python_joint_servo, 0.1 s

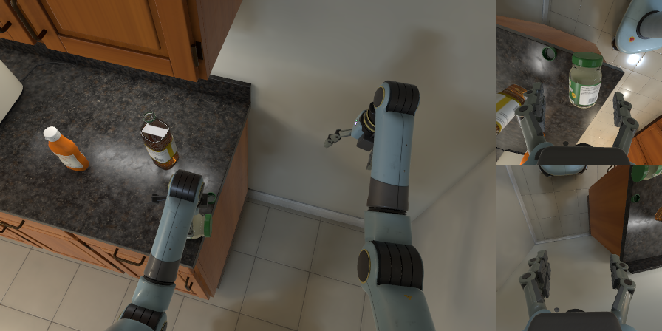R joints 62 -12 50 4 -110 -164, 633 -83 1237, 0 17 -98, 8 98 17, 95. L joints 12 4 99 -3 -107 -76, 441 291 1036, 6 12 -99, -96 -27 -9, 104. Torso joints 704. Camera 122 27 2039, 45 13 -88, 28 -96 0
right.servo_j([1.077, -0.209, 0.865, 0.078, -1.916, -2.855])
right.gripper.move(0.095)
left.servo_j([0.205, 0.073, 1.733, -0.046, -1.871, -1.320])
left.gripper.move(0.104)
torso.move(0.704)

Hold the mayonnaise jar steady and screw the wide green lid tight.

left.servo_j([0.234, 0.004, 1.669, -0.245, -1.910, -1.418])
